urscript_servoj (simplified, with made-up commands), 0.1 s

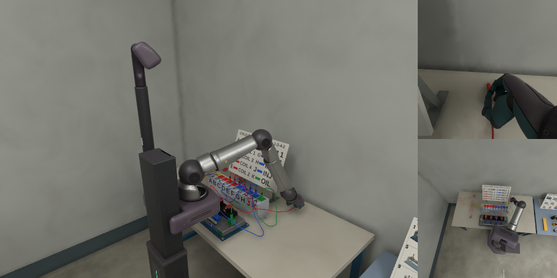R joints 20 72 0 80 -64 -28 79, 672 -100 24, 16 47 -87, 95 -32 0, 0, tips 17 39 106, 19 51 108, 7 44 68, -10 41 61, -22 40 55. Torso joints 807. Base. Camera -482 -868 903, 57 76 -32, 79 -61 -4
servoj([0.3577, 1.2653, 0.0025, 1.3942, -1.1102, -0.4809, 1.3709])
rq_move(255)
set_thumb([0.017, 0.039, 0.106])
set_index([0.019, 0.051, 0.108])
set_middle([0.007, 0.044, 0.068])
set_ring([-0.010, 0.041, 0.061])
set_little([-0.022, 0.040, 0.055])
set_torso([0.807])
set_base([0.000, 0.000, 0.0000])

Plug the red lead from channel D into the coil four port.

servoj([0.3540, 1.2775, 0.0032, 1.3837, -1.1035, -0.4801, 1.3656])
set_thumb([0.017, 0.041, 0.105])
set_index([0.020, 0.049, 0.107])
set_ring([-0.010, 0.041, 0.062])
set_little([-0.021, 0.040, 0.055])
